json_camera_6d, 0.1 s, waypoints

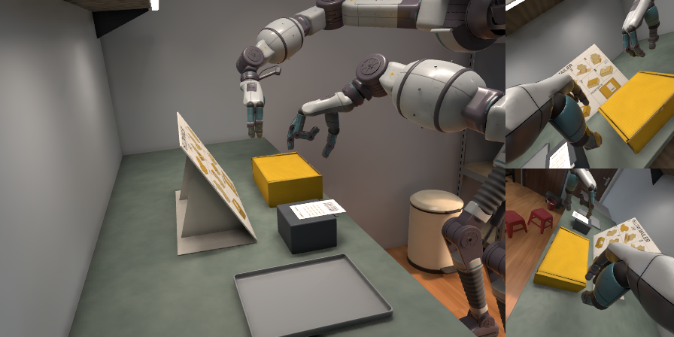R 16 -130 1377, 6 94 32, -7 33 -94, 27, tips 22 34 153, 30 81 155, 6 82 154. L 152 -58 1095, -20 92 34, 97 22 -4, 49, tips 22 -11 153, 21 -106 155, 8 -55 93. Base. Camera 489, -8 -94 -32
{"right": {"position": [0.016, -0.130, 1.377], "rotation": [0.995, -0.031, -0.090, -0.075, 0.326, -0.942], "gripper": 0.027, "thumb": [0.022, 0.034, 0.153], "index": [0.030, 0.081, 0.155], "middle": [0.006, 0.082, 0.154]}, "left": {"position": [0.152, -0.058, 1.095], "rotation": [0.113, -0.328, 0.938, 0.974, 0.224, -0.039], "gripper": 0.049, "thumb": [0.022, -0.011, 0.153], "index": [0.021, -0.106, 0.155], "middle": [0.008, -0.055, 0.093]}, "base": [0.000, 0.000, 0.000]}

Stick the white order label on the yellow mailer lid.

{"right": {"position": [0.027, -0.124, 1.376], "rotation": [0.998, -0.065, -0.013, 0.009, 0.323, -0.946], "gripper": 0.022, "thumb": [0.022, 0.038, 0.152], "index": [0.030, 0.078, 0.154], "middle": [0.006, 0.081, 0.153]}, "left": {"position": [0.170, -0.053, 1.071], "rotation": [0.085, -0.320, 0.943, 0.974, 0.226, -0.011], "gripper": 0.036, "thumb": [0.022, -0.020, 0.153], "index": [0.021, -0.095, 0.155], "middle": [0.008, -0.055, 0.093]}, "base": [0.000, 0.000, 0.000]}
